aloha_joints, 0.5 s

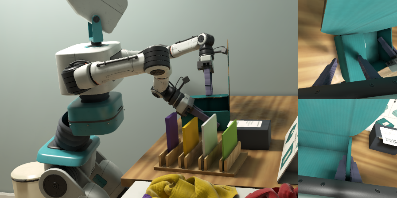R joints 103 14 -121 119 36 -82 121, 526 -48 29, 80 -2 -59, -3 -100 0, 9. L joints 77 53 -64 92 103 -89 36, 499 211 87, 3 -45 -89, -5 -89 45, 70. Torso joints 210. Base. Camera 559 -1783 552, -16 96 -23, 99 14 -8
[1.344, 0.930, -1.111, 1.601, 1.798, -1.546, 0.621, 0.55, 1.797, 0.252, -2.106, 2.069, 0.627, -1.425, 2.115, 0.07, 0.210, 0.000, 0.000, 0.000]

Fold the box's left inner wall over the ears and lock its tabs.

[1.336, 0.967, -1.333, 2.131, 0.967, -1.316, 1.123, 0.44, 1.771, 0.221, -2.134, 2.064, 0.561, -1.473, 2.171, 0.04, 0.207, 0.000, 0.000, 0.000]
